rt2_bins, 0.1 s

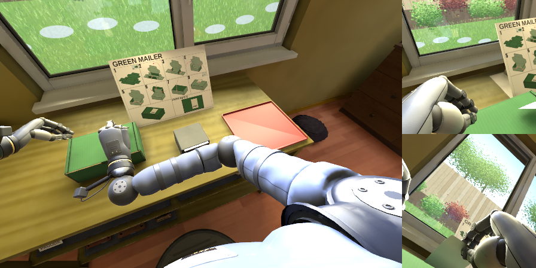R 541 133 171, 87 3 -50, 50 2 87, 0, tips 15 42 123, 24 53 125, 6 53 125, -10 43 56, -22 41 51. L 605 292 147, 16 -55 -82, -98 0 -19, 0, tips 15 -44 124, 22 -53 126, 4 -52 125, -13 -51 122, -28 -53 110. Base. Head -20 52. Camera 121 -26 588, 58 -21 -78, -34 -94 0

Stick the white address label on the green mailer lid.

0 133 139 127 128 128 128 255 128 128 128 128 128 128 128 128 128 128 128 128 128 128 128 128 128 128 128 128 128 255 128 128 128 128 128 128 128 128 128 128 128 128 128 128 128 128 128 128 128 128
